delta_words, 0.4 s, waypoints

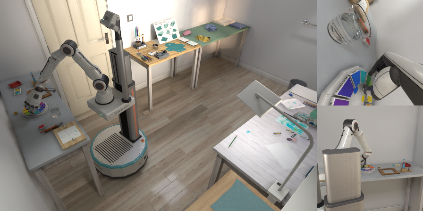R -1072 1154 1311, -57 82 -10, 18 0 -98, 22, tips 22 36 176, 21 95 178, 9 64 89, -14 61 80, -31 59 72. Base. Camera 1196, 0 64 77, 100 0 0

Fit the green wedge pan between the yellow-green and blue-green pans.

R down 1 open 3t500498500i500502500m500500500r500500500l501500501 B500500500
